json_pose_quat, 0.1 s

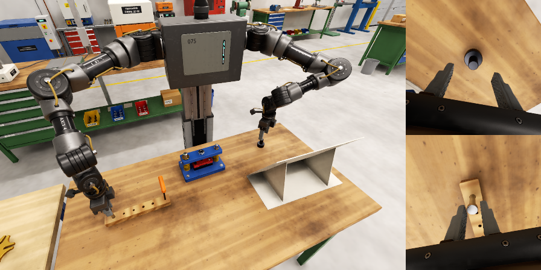R 490 -502 935, 0 0 -100, -99 -11 0, 24. L 250 303 938, 0 0 -100, -59 80 0, 65. Base. Camera 946 -233 1624, -74 19 -64, 26 97 -1
{"right": {"position": [0.490, -0.502, 0.935], "rotation": [0.001, 0.746, -0.666, 0.000], "gripper": 0.024}, "left": {"position": [0.250, 0.303, 0.938], "rotation": [0.002, -0.313, 0.950, 0.001], "gripper": 0.065}, "base": [0.000, 0.000, 0.000]}

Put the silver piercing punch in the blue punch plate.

{"right": {"gripper": 0.001}, "base": [0.000, 0.000, 0.001]}
